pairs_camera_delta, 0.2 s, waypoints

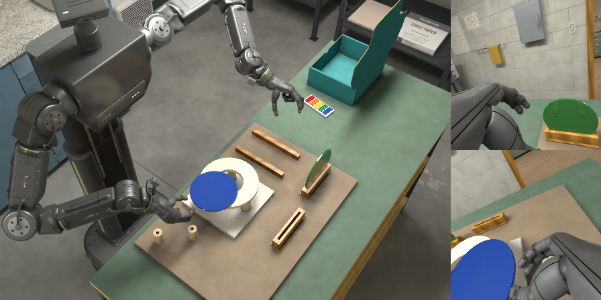R -113 165 1444, 58 -22 79, 51 85 -13, 24, tips 13 21 104, 20 57 105, 5 58 105, -8 34 55, -18 32 50. L 201 -125 1537, 21 92 32, -96 14 23, 61, tips 13 -2 105, 20 -76 105, 6 -76 105, -8 -34 55, -18 -33 50. Base. Camera 2205, -2 -62 -78

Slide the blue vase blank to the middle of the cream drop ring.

R: position x=+1 y=-2 z=+1 rotation rx=-11.1 ry=+0.0 rz=-4.9 grip=+1 thumb thumb_x=+0 thumb_y=+0 thumb_z=+0 index index_x=+1 index_y=+0 index_z=+0 middle middle_x=+0 middle_y=+0 middle_z=+0 ring ring_x=+0 ring_y=+0 ring_z=-1 little little_x=+0 little_y=+0 little_z=+0 | L: position x=+0 y=+0 z=+0 grip=-1 thumb thumb_x=+0 thumb_y=+0 thumb_z=+0 index index_x=+0 index_y=+0 index_z=+0 middle middle_x=+0 middle_y=+0 middle_z=+0 ring ring_x=+0 ring_y=+0 ring_z=-1 little little_x=+0 little_y=+0 little_z=+0 | base forward=+0 left=+0 turn_left=+0.0
